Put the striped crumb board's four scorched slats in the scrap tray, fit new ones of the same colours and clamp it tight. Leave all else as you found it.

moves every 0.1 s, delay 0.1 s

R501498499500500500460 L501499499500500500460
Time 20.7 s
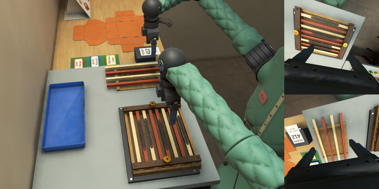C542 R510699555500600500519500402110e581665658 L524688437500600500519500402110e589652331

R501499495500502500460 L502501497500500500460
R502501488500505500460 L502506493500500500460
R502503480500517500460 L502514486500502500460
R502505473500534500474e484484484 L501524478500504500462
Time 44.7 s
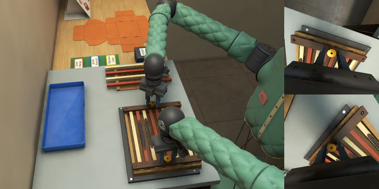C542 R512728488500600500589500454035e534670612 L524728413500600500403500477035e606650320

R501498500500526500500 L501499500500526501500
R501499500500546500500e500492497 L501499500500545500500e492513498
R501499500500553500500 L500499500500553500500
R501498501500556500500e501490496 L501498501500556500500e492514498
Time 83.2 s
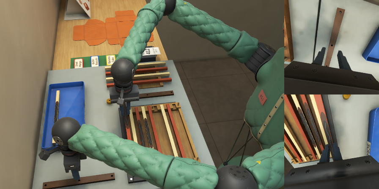C542 R480716463501600500401501484013e528648580 L443725397500600500483500598040e563668351

R439499517e488518485
R441500517500499501500e488519482
R440499517e487519477
R440499517e486520472
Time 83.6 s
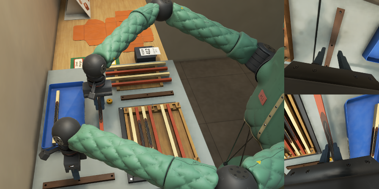C542 R453716470501600500401501484013e525653577 L443725397500600500483500598040e563668351

R440498516e485521467
R441500516e484523461
R442504516e484526456
R449519514e484532456
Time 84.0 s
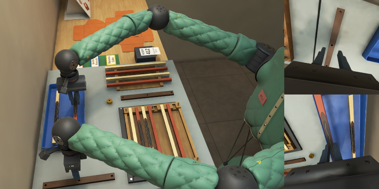C542 R426716477501600500401501483013e520659567 L443725397500600500483500598040e563668351

R461534511
R478543507
R493541502
R500530501
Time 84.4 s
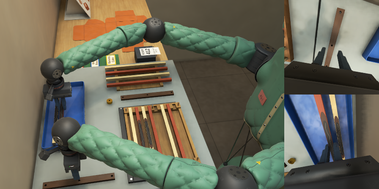C542 R412732481501600500401500484013e516670557 L443725397500600500483500598040e563668351

R502516500
R502506500500500500500
hold
hold
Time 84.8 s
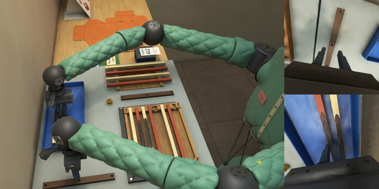C542 R411738481500600500401500483013e515675557 L444724397500600500483500598040e563668351

hold
R501500500500500500510
R501500500500500500506
hold
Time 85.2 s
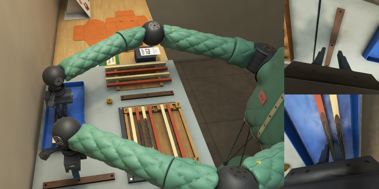C542 R411739481500600500401500483023e515675557 L443725397500600500483500598040e563668351

hold
hold
hold
R502497501
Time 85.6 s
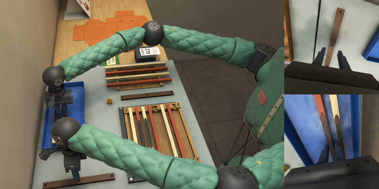C542 R411739481500600500401500483019e515675557 L443725397500600500483500598040e563668351

R502491501
R502481501
R504465499
R511455497
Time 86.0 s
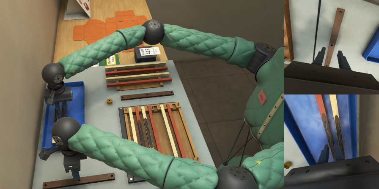C542 R412731481500600500401500483019e515671557 L443725397500600500483500598040e563668351

R530461491
R549475485e507482515
R560486481e507484518
R562495480e506490515
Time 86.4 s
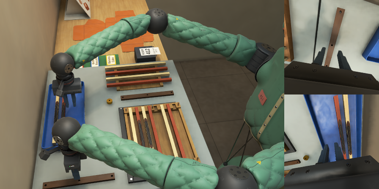C542 R431719475500600500401500483019e520660567 L444724397500600500483500598040e563668351

R563499479
R564500479
R564499479
R565499478e503493502
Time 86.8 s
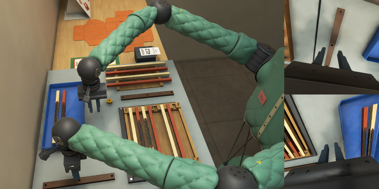C542 R458719466500600500401500483019e524654575 L443725397500600500483500598040e563668351

R563498479e502493498
R563499480e502493496
R563500479e501494493
R563500479e500494490
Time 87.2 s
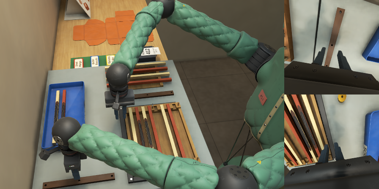C542 R482719458499600500401500483019e526649576 L443725397500600500483500598040e563668351

R557504481e499496488
R550508484
R532512490
R515513495
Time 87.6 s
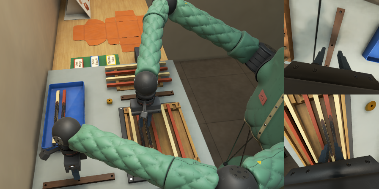C542 R506722449500600500401500483019e527645572 L444725397500600500483500598040e563668351

R506508499
R502502501
hold
hold
